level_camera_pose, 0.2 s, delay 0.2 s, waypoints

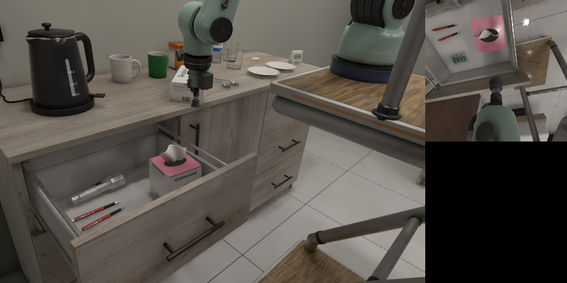R -22 284 723, 1 100 0, 71 -1 70, 40. Camera 602, 3 47 88, 100 -7 0
R494571431501600500571499570040

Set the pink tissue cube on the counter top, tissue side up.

R489596433500600500571500570040
